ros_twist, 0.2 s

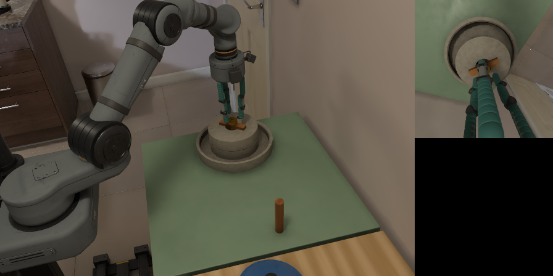R 560 327 917, 0 0 -100, -92 39 0, 42. Camera 363 -666 1593, 9 80 -60, 97 -19 -11

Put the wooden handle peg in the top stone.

twist: {linear: {x: 0.001, y: 0.000, z: 0.008}, angular: {x: 0.00, y: 0.00, z: 0.00}}
gripper: {position: 0.042}
